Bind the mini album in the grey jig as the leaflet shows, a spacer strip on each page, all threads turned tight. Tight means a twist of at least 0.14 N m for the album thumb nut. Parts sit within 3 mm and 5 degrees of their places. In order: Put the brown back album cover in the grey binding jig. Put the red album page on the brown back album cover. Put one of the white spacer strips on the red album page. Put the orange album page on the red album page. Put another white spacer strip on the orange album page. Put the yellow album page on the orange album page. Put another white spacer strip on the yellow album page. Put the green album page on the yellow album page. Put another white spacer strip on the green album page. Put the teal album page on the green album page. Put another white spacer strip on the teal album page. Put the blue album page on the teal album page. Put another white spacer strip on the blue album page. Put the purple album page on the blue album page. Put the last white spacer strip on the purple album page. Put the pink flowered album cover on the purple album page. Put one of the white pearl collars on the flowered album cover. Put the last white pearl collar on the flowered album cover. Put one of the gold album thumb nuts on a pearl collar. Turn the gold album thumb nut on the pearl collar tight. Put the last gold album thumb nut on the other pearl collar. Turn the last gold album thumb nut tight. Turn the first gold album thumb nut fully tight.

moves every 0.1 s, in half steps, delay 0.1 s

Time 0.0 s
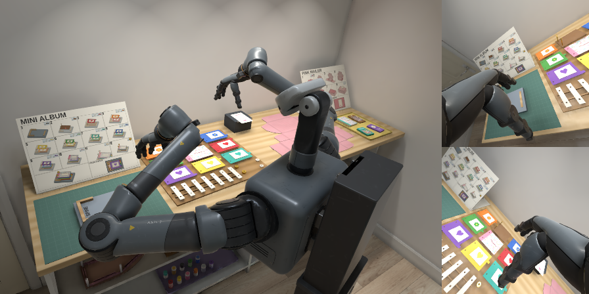C532 R515631543501600500426501567096t517487622i529606624m506607625r482607621e609633525 L456652462499600500574501432096t517513622i529394623m506393625r482393621e442644368

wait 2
Re503496500 Le500498497
Re507492498 L500502500e501494496
R500502500e508488496 Le502488494
Re511486496 Le502486491
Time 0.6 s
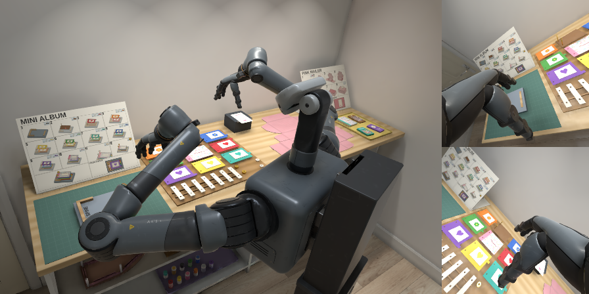C532 R515631543501600500426501567096t517487622i529606624m506607625r482607621e609632525 L456652462499600500574501432096t517513622i529394623m506393625r482393621e442643368

Re512482495 Le503484490
Re514480496 Le505480488
Re515476494 Le505478488
Re515476494 Le505478488
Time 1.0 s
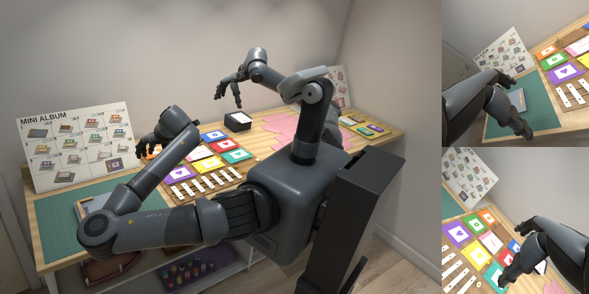C532 R515631543501600500426501567096t517487622i529606623m506607625r482607621e612628524 L456652462499600500574501432096t517513622i529394623m506393625r482393621e443639366

Re515474494 Le505476488
Re514474493 Le505476488
Re512474495 Le505476488
Re511476493 Le505476491
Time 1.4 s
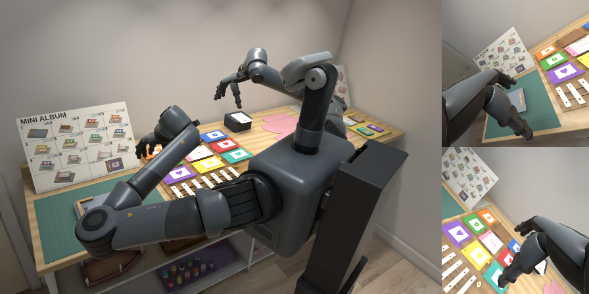C532 R515631543501600500426501567096t517487622i529606623m506607625r482607621e615622523 L456652462499600500574501432096t517513622i529394623m506393625r482393621e444634363

R500500500e510476495 L500500500e505478491
Re510474495 Le505478491
R500500500e510476495 L500500500e505478491
Re510476495 Le505476491
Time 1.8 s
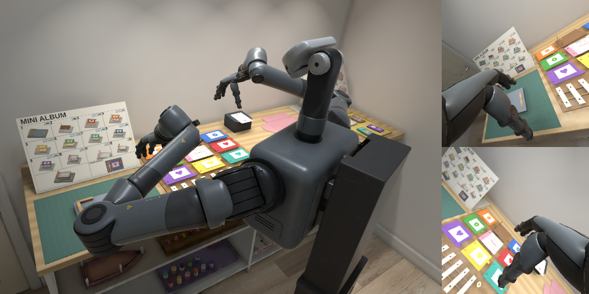C532 R515631543501600500426501567096t517487622i529606623m506607625r482607621e617617522 L456652462499600500574501432096t517513622i529394623m506393625r482393621e445629361

Re507478495 Le506478492
R500498500 L500498500
Re504490498 Le503492497
hold
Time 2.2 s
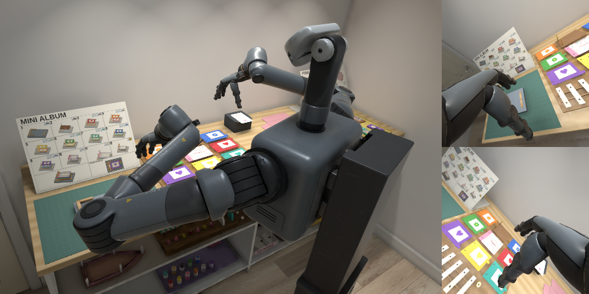C532 R515631543501600500426501567096t517487622i529606623m506607625r482607621e619613521 L456652462499600500574501432096t517513622i529394623m506393625r482393621e446625360

hold
hold
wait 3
B500500498
B500500492
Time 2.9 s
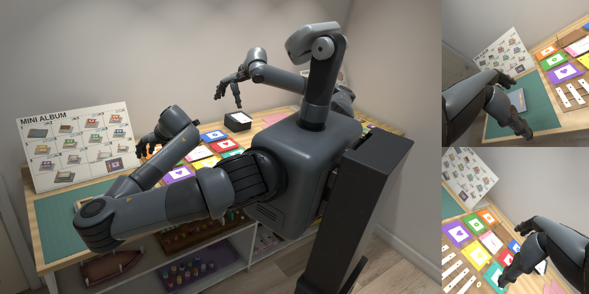C532 R515631543501600500426501567096t517487622i529606623m506607625r482607621e619612521 L456652463499600500574501432096t517513622i529394623m506393625r482393621e446624360

B501500483
B502500472
R503500503 B503500463
B503500455
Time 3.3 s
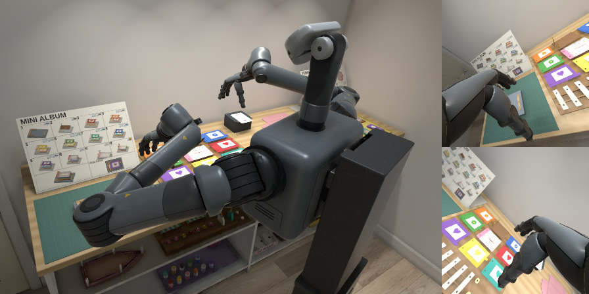C532 R521631545501600500429501570096t517487622i529606623m506607625r482607621e624612519 L458652467499600501570501429096t517513622i529394623m506393625r482393621e444624365

B503500448
R503500499 L502498501 B504500441
B504500435
L502500501 B504500429
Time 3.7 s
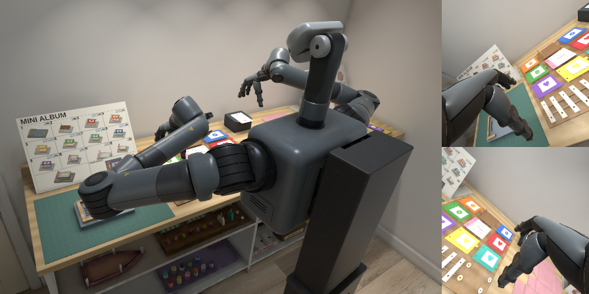C532 R543631552501600500441501580096t517487622i529606623m506607625r482607621e641612509 L469652484499600501559501419096t517513622i529394623m506393625r482393621e439624386

B505500425
B505500422
R502500501500502500500 B505500420
B505500418
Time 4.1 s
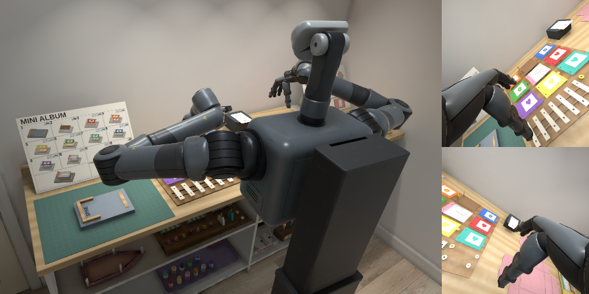C532 R575631555500600499460501592096t517487622i529606623m506607625r482607621e662612492 L489652506500600501540501408096t517513622i529394623m506393625r482393621e438624416

R500498498 B506500417
B506500419
L502500500 B505500421
B504500425
